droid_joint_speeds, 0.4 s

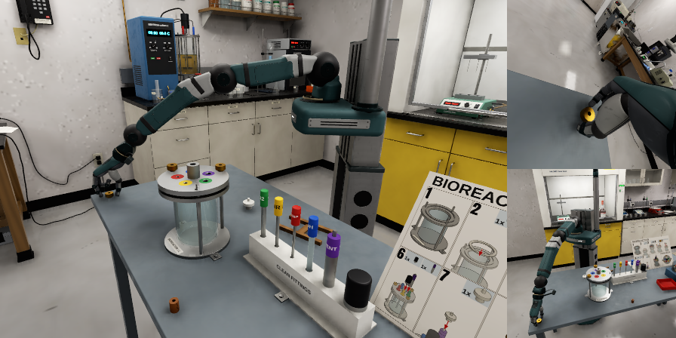R joints -12 89 39 16 0, 797 176 16, 0 0 -100, 98 21 0, 24, tips 15 19 124, 15 74 125, 6 43 74. Torso joints 738. Base. Camera 205 1105 478, 7 -93 -35, -100 -8 1

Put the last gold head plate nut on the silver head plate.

[0.00, 0.00, 0.00, 0.00, 0.00, 0.85, 0.000, 0.006, 0.000, 0.000, -0.007, 0.000, 0.000, 0.000, 0.000, 0.000, 0.000, 0.000, 0.000]
